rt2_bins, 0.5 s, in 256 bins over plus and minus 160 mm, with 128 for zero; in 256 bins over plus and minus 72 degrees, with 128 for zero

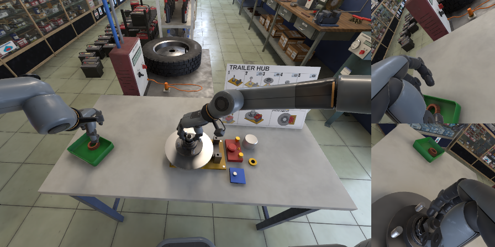R 488 -33 987, 0 1 -100, 31 95 1, 26, tips 17 27 123, 26 70 125, 6 69 125, -14 43 57. L 490 304 1037, 1 0 -100, -97 -26 -1, 29, tips 18 -16 108, 27 -78 109, 6 -44 75, -13 -40 66. Head -2 49. Camera 128 -3 1480, 66 -2 -75, -4 -100 0

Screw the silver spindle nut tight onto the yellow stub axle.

0 129 127 127 127 128 170 165 128 126 128 128 128 128 128 129 128 128 126 134 128 128 128 128 128 128 178 128 128 128 128 128 128 128 128 128 128 128 128 128 128
